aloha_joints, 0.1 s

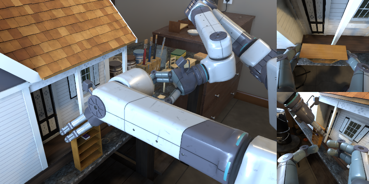R joints -30 131 75 136 -133 76 -13, 591 -121 198, 95 6 -30, 15 -95 27, 19, tips 0 -19 129, 12 17 130, -12 18 130. L joints 128 19 -105 69 -72 44 -88, 773 -78 143, 50 -50 -71, -72 -69 -2, 107, tips 0 63 145, 12 -62 147, -12 -61 147. Torso joints 117. Camera 712 494 561, -13 -86 -49, -99 15 0
[2.235, 0.330, -1.827, 1.205, -1.258, 0.776, -1.533, 0.85, 0.000, 0.063, 0.145, 0.012, -0.062, 0.147, -0.012, -0.061, 0.147, -0.519, 2.285, 1.303, 2.377, -2.315, 1.333, -0.233, 0.15, 0.000, -0.019, 0.129, 0.012, 0.017, 0.130, -0.012, 0.018, 0.130, 0.117]

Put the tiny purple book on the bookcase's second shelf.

[2.235, 0.333, -1.827, 1.208, -1.259, 0.775, -1.532, 0.86, 0.000, 0.063, 0.145, 0.012, -0.062, 0.147, -0.012, -0.062, 0.147, -0.519, 2.285, 1.303, 2.377, -2.315, 1.333, -0.234, 0.15, 0.000, -0.019, 0.129, 0.012, 0.016, 0.130, -0.012, 0.018, 0.130, 0.117]
